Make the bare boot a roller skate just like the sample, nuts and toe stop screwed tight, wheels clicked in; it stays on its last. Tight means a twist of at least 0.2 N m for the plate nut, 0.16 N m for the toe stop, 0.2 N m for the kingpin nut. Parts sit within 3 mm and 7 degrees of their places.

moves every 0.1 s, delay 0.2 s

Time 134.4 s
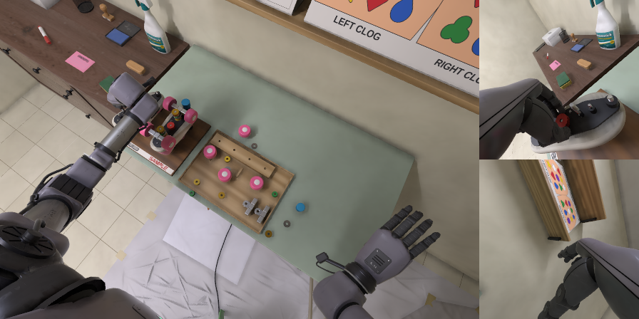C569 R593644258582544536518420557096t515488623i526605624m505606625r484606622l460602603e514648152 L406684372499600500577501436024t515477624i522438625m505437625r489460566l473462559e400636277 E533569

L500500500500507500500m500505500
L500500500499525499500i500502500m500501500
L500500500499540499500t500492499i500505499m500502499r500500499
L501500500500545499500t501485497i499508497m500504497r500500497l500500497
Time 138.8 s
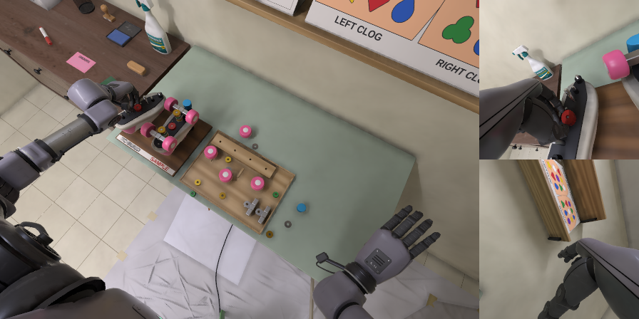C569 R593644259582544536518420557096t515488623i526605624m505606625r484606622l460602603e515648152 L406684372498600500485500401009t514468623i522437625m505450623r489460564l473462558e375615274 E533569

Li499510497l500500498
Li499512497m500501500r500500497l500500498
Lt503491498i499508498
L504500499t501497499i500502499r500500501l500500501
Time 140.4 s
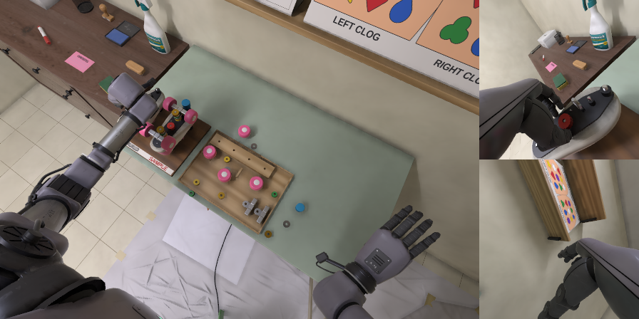C569 R593644258582544536518420557096t515488623i526605624m505606625r484606622l460602603e514648152 L407684372500600499574500433039t517482624i523426625m505431625r489460565l473462559e400636277 E533569

L504500500t499496500
L506500500
L505500501t500498500
Lt500499500
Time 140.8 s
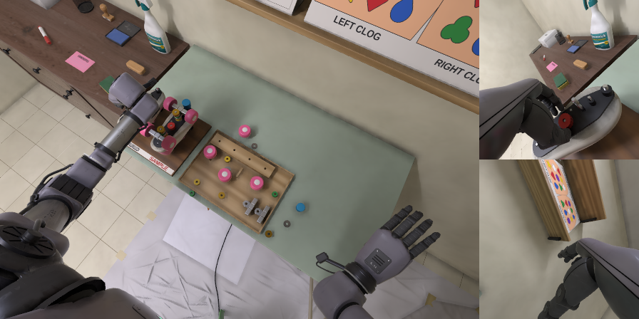C569 R593644258582544536518420557096t515488623i526605624m505606625r484606622l460602603e514648152 L409684372500600499574500433033t515478624i523430625m505430625r489460566l473462559e402636277 E533569

hold
hold
Lt500499500i500502500m500502500
Lt500496500i500504500m500505500
Li500504500
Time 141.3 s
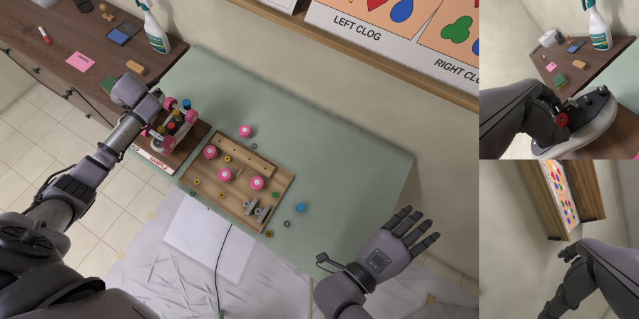C569 R594644258582544536518420557096t515488623i526605624m505606625r484606622l460602603e514648152 L409684372500600499574500433032t515477624i523430625m505430625r489460566l473462559e402637277 E533569

Lt500496500i500499500m500505500
Lt500501500i500499500m500505500
Lm500505500
L499500500500502500500m500505500
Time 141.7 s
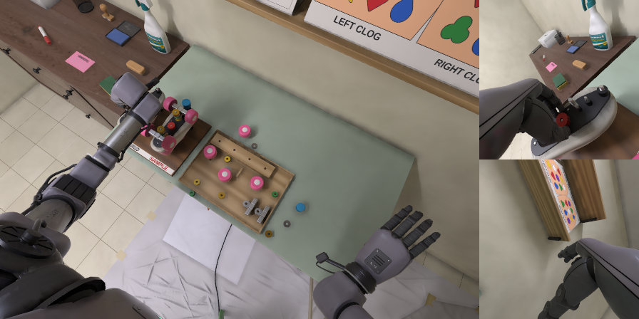C569 R594644258582544536518420557096t515488623i526605624m505606625r484606622l460602603e514648152 L410684372500600499574500433026t515474624i522431625m505437625r489460566l473462559e402637277 E533569

L500500500501508500500t500499500i500501500m500501500
L501500499501515500500t501485497i499507499m500505498r500500499l500500499
L500500499500518500500t502478494i499511497m500508495r500500497l500500497
L500500500500518500500t501484496i499507498m500507496
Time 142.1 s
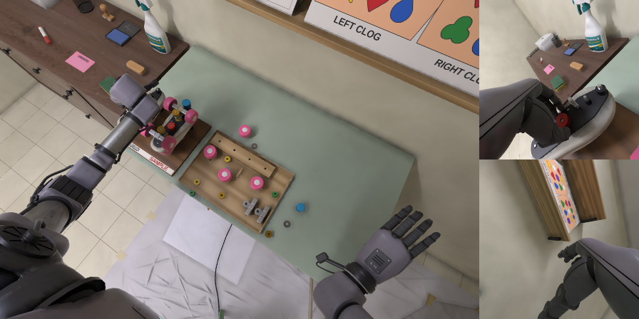C569 R593644258582544536518420557096t515488623i526605624m505606625r484606622l460602603e515648152 L409684372499600500565501424023t515474624i522432625m505439625r489460566l473462559e398635275 E533569

L500499501500518500500t501484495i500505498m500509495r500500497
L500499500500518499500t501481494i499507498m500511495r500500497l500500498
L500499500500518499500t501480493i499509497m500512495l500500498
L500499500500518500500t500478493i499511497m500513495r500500497l500500498
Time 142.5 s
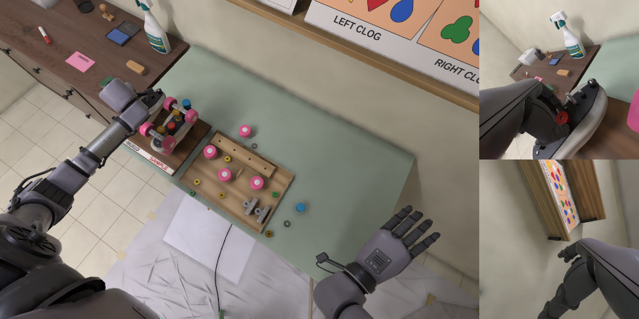C569 R594644258582544536518420557096t515488623i526605624m505606625r484606622l460602603e515648152 L409684372499600500542500409018t516470623i522435624m505440624r489460562l473462556e390631273 E533569

L501499500500518500500t501475491i499513496m500514494r500499497l500499498
L501500500500516499500l500499498
L501500500500509499500t501475490m500515493r500499498l500499498
Lt501474490i499514496r500499498l500499498
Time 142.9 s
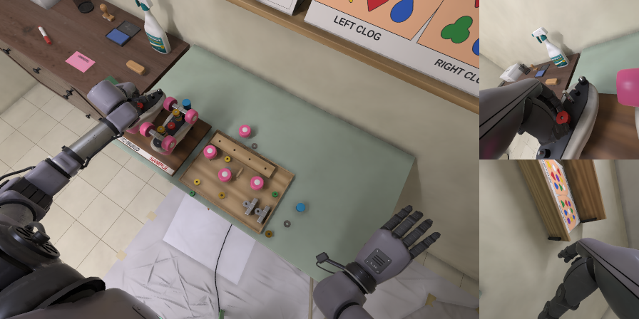C569 R593644258582544536518420557096t515488623i526605624m505606625r484606622l460602603e515648152 L409684372499600500517500401017t516469624i522435624m505440625r488459558l473461553e383625272 E533569

Lt501473489
Lt502470487i499515495m500516492r500499499l500499499
Lt501478492i499511496m500512494
L500499499500498500500t500494499i500503499m500504499
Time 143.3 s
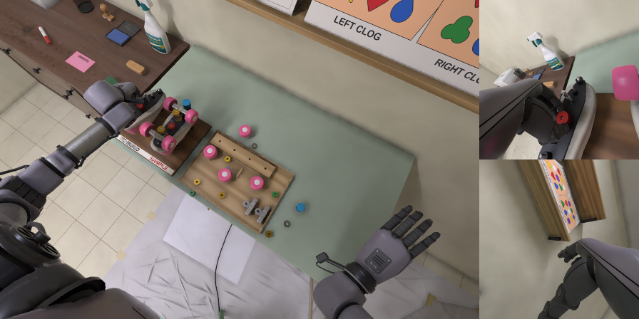C569 R593644258582544536518420557096t515488623i526605624m505606625r484606622l460602603e515648152 L410684372500600500514500401016t515469624i522436625m505440625r488458556l472460551e382624272 E533569

L500499500500497500500t500501500i500499500m500499500r500501501l500501501
L500500500500498500500
Lt500500499i500499500
Lt501500500i500499500m500499500
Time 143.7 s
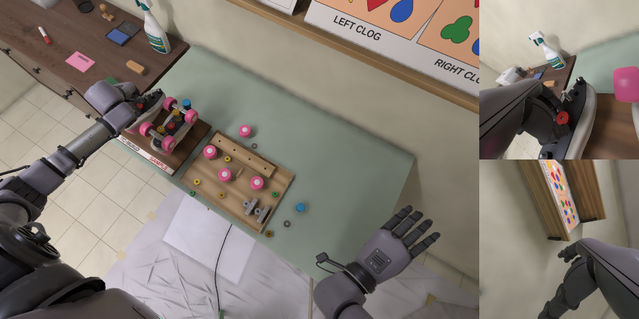C569 R594644258582544536518420557096t515488623i526605624m505606625r484606622l460602603e515648152 L409684372500600500517500401020t515472624i522434625m505439625r488459557l472461552e382625272 E533569

Lt500503500i500497500m500497500
Lt500505500i501494500m500491500r500500503l500501502
Lm500491500r500501505l500501505
Lm500494500r500501506
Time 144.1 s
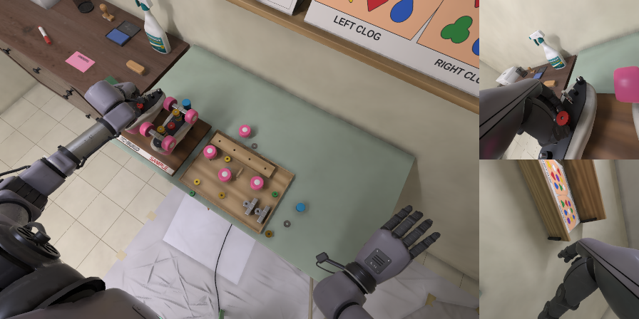C569 R594644258582544536518420557096t515488623i526605624m505606625r484606622l460602603e514648152 L409684372500600500517500401026t515474624i522431625m505435625r488459558l473461552e382625272 E533569

L501499500500499500500i500496501r500501505l500500505
L501498501i500496501r500500504l500500503
L501498502500495499500
L501497501500489500500i500501500
